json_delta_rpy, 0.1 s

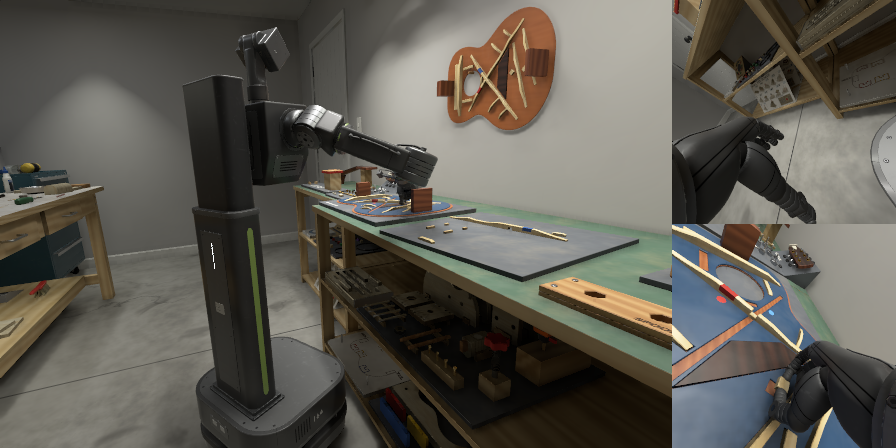R 523 -253 808, 0 0 -100, 98 22 0, 4, tips 15 27 90, 15 51 91, 5 37 54, -9 35 48, -18 35 44. L 128 289 436, 6 5 -100, -98 -21 -7, 81, tips 13 10 103, 18 -89 104, 3 -90 105, -11 -90 102, -24 -88 86. Base. Camera -663 -886 1035, 75 62 -22, 63 -77 -5

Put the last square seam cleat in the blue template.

{"right": {"position": {"x": -0.4, "y": -0.2, "z": -0.4}, "grip": 0.01}}
